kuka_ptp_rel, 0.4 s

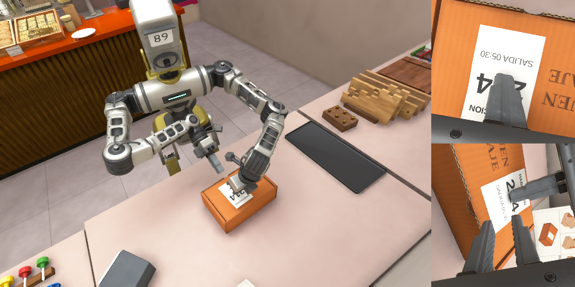R joints 91 9 -102 127 -150 95 17, 395 50 131, 80 20 -57, 56 14 82, 21. L joints 76 21 -67 71 -88 102 -119, 487 78 98, -26 -24 -94, -22 96 -18, 0. Torso joints 330. Base. Camera 917 -79 829, -67 17 -72, 36 93 -12

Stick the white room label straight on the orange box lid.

R: PTP_REL {A1 4.36, A2 6.03, A3 -3.97, A4 8.77, A5 -1.12, A6 -4.35, A7 1.10}
R: GRIP(60.1)
L: PTP_REL {A1 -0.15, A2 3.34, A3 0.44, A4 10.48, A5 -0.78, A6 -1.29, A7 6.63}
SET_torso({t1 2.3})
